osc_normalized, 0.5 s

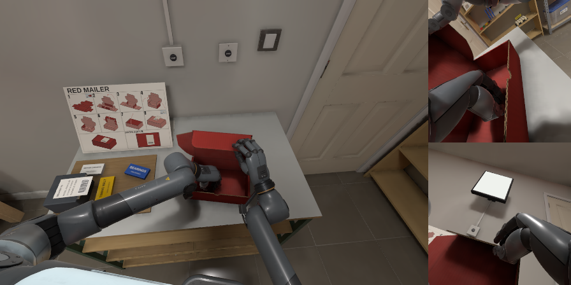R 527 -7 1013, 77 59 -23, 28 1 96, 6, tips 17 37 123, 24 58 125, 6 61 127, -14 65 125. L 470 76 819, 1 0 -100, -50 86 -1, 10, tips 17 -34 124, 25 -60 125, 6 -60 125, -14 -60 121. Base. Head 9 50. Camera 120 11 1516, 64 10 -76, 15 -99 0

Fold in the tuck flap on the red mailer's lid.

[-0.004, 0.003, -0.005, 0.000, 0.000, 0.000, 0.99, 0.004, -0.004, 0.001, 0.003, 0.001, -0.002, 0.000, -0.012, -0.007, 0.004, -0.030, -0.026, 0.000, 0.000, 0.000, 0.000, 0.000, 0.000, 0.65, 0.009, 0.012, 0.002, 0.000, 0.000, 0.000, 0.000, 0.000, 0.000, 0.000, 0.000, 0.000, 0.000, 0.000, 0.000, 0.000, 0.000]
